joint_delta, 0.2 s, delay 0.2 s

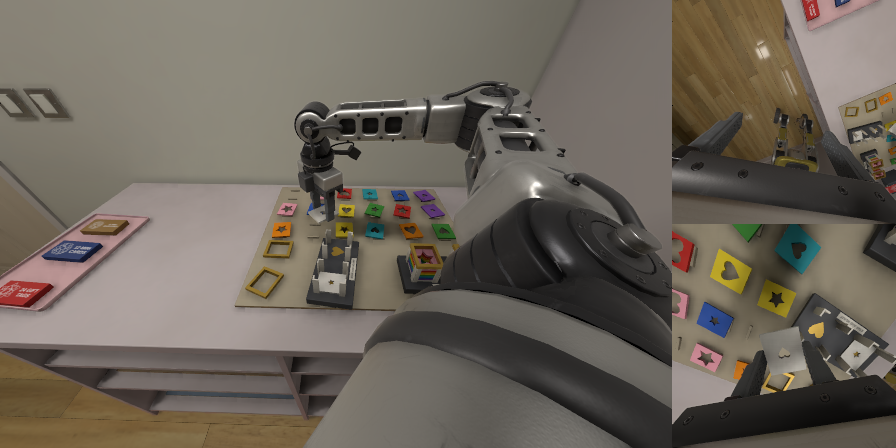R joints 109 73 -112 104 -88 87 -46, 409 -389 981, -1 -6 -100, -97 24 -1, 50. L joints 143 13 -131 40 -39 115 -161, 481 207 1340, 0 0 -100, 0 -100 0, 110. Torso joints 431. Base. Head -50 40. Camera 95 -65 1314, 49 -59 -64, -77 -64 0

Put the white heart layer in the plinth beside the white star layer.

R494579495625489508964497 L500501500502500498501500 B500500500
